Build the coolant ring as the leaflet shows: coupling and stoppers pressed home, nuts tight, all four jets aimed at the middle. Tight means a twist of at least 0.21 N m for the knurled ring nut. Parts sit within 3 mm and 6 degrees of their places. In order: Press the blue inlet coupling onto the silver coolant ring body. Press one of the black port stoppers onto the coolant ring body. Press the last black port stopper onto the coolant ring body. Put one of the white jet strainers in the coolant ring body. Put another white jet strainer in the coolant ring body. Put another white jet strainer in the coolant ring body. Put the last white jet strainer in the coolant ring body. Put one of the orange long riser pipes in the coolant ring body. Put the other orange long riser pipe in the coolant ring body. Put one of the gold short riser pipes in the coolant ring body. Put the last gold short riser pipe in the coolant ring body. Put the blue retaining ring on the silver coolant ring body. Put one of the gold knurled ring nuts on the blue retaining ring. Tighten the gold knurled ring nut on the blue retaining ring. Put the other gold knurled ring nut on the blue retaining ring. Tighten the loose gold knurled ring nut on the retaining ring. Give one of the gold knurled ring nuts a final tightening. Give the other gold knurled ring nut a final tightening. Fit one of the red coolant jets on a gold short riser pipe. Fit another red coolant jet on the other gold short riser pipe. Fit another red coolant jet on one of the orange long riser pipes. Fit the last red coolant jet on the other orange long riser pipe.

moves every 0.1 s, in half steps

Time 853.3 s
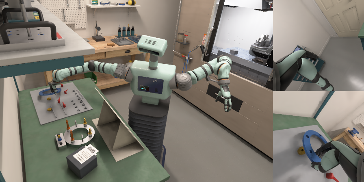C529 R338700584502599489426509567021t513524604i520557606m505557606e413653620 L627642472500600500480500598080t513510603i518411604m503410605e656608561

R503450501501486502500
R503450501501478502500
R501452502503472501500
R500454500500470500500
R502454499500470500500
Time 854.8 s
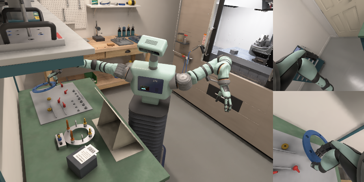C529 R347676571510599495401509491021t513523604i520556606m506557606e416653625 L627642472500600500480500598080t513510603i518411604m503410605e656608561

R525494466498468501500
R525494466498470501500
R526494468501470502500
R525494466501470502500
R525494466498470501500
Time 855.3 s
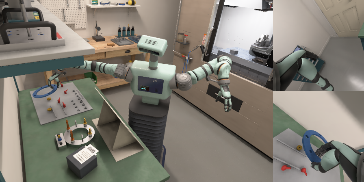C529 R353676561510599498408509462021t513523604i520556606m506556606e415655624 L627642472500600500480500598080t513510603i518411604m503410605e656608561

R525494466498470501500
R525494466498470501500
R525494466498468501500
R525494466498468501500
R526494468500470500500
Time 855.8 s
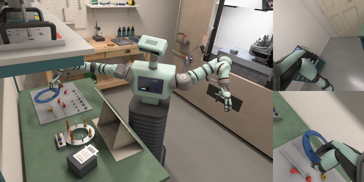C529 R359676552511599501423509437021t513523604i520556606m506556606e414657621 L627642472500600500480500598080t513510603i518411604m503410605e656608561

R526494468500470500500
R525494466498470501500
R525494466497470499500
R524494469497470499500
R524494469498470501500
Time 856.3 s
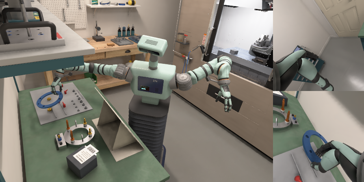C529 R366676542510599504445509417021t513523604i520556606m506556606e411657617 L627642472500600500480500598080t513510603i518411604m503410605e656608561

R525494466498470501500
R525494466498468501500
R526494468498468501500
R526494468498470501500
R525494466497470499500t503524492
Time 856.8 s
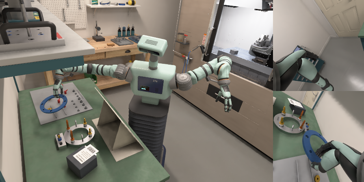C529 R372676533508599507472509405021t513523604i520556606m506556606e408656611 L627642472500600500480500598080t513510603i518411604m503410605e656608561

R525494466497470499500
R526494468498470501500
R524494469500470500500
R524494469499470498500
R526494468497470499500e491500471
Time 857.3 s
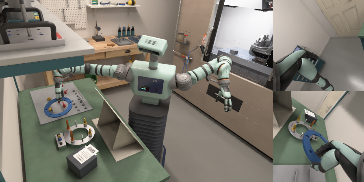C529 R378676523507599510501510400021t513522604i520556605m506556605e405653604 L627642471500600500480500598080t513510603i518411604m503410605e656608561

R526494468497470499500
R526494468498470501500
R526496468498470501500
R526494468497468499500
R519494476497476499500
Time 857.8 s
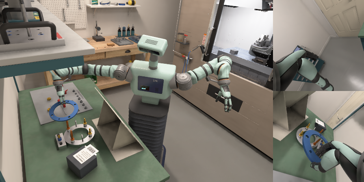C529 R385676514503599511529510405021t513522604i520556605m506556605e403650595 L627642471500600500480500598080t513510603i518411604m503410605e656608561

R510494490497490499500
hold
hold
hold
R511496487497488499500
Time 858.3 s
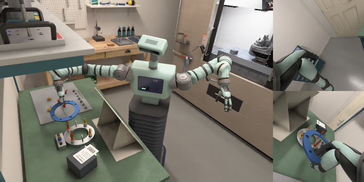C529 R386676513503599511533509406021t513522604i520556605m506556605e402649593 L627642472500600500480500598080t513510603i518411604m503410605e656608561

R521496471497474499500
R525494466497468499500
R526492468498468501500
R526494468498470501500
R526494468497470499500
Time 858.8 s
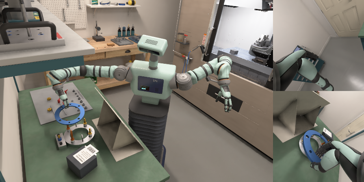C529 R392676503500599511559509420021t513522604i520556605m506556605e401647583 L627642471500600500480500598080t513510603i518411604m503410605e656608561

R526494468497470499500
R526494468499470498500
R526494468499470498500
R525494466497472499500
R526496468497484499500
